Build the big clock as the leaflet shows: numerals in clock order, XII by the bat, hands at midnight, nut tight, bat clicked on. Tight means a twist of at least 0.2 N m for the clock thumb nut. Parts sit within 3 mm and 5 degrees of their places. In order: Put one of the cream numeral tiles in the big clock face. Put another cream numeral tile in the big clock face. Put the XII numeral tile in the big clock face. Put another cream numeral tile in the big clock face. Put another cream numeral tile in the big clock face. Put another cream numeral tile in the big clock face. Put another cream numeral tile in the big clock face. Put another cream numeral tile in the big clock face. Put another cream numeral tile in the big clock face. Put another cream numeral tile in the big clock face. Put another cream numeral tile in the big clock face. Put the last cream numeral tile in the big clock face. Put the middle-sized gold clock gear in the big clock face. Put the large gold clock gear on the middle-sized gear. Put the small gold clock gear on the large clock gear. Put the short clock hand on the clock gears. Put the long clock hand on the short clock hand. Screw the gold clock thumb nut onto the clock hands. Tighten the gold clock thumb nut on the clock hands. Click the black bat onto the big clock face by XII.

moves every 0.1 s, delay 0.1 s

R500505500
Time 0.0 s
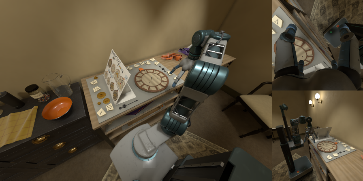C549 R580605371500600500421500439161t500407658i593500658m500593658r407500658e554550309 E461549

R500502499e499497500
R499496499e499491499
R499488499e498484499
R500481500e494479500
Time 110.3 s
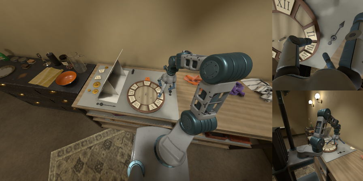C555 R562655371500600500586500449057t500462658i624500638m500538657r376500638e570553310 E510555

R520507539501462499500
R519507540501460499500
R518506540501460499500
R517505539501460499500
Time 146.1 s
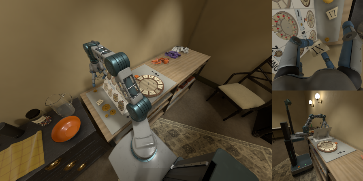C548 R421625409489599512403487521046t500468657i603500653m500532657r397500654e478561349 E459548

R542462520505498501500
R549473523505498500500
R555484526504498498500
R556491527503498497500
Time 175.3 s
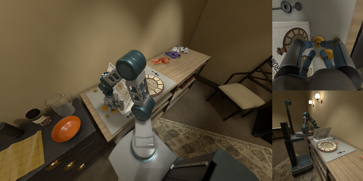C548 R451669356501600500401501515028t500477658i524500658m500523657r477500657e494552331 E459548

hold
hold
hold
R500515500500499500500
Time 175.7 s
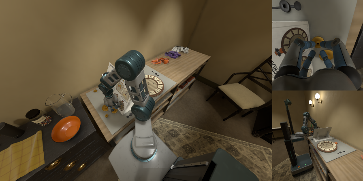C548 R450669356500600500401500514028t500477658i524500658m500523657r477500657e493552331 E459548

R499528500
R499528500
R500519499t500506500i494500500m500495500r505500500
R501509499
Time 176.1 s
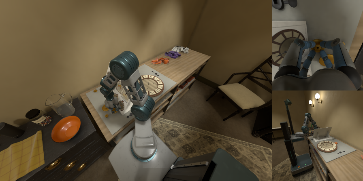C548 R450678356501600500401501513028t500477658i523500658m500523657r477500657e487555335 E459548

Rt500505500i495500500m500495500r505500500
Rt500501499i498500499m500498499r502500499
Rt500504498i494500497m500493497r507500497
Rt500507496i489500494m500489494r511500494
Rt500508496i488500494m500488494r512500494
hold
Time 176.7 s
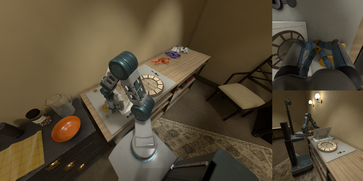C548 R450678356500600500401500513019t500482657i519500657m500520657r481500657e486555335 E459548

R500503501
R499502501
R499501500
R500495500
R501487501
R504477503
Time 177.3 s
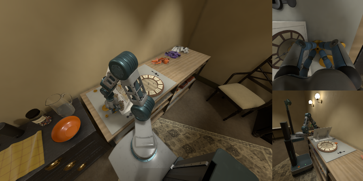C548 R450678355500600500401500513019t500482657i518500657m500520657r481500657e486555335 E459548

R507468506
R513459511
R517452514
R519447516500500500500
